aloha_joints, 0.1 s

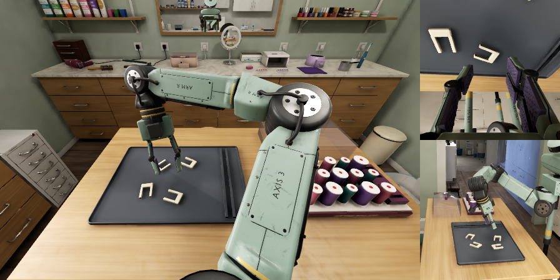R joints 34 116 -84 102 -45 107 61, 574 130 106, -37 -18 -91, 21 -97 10, 51. Torso joints 592. Base. Camera 242 1 473, 78 1 -63, 1 -100 0
[0.598, 2.030, -1.460, 1.789, -0.791, 1.875, 1.071, 0.43, 0.592, 0.000, 0.000, 0.000]

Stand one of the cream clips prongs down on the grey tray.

[0.433, 2.019, -1.527, 1.714, -0.769, 1.824, 1.168, 0.43, 0.592, 0.000, 0.000, 0.000]
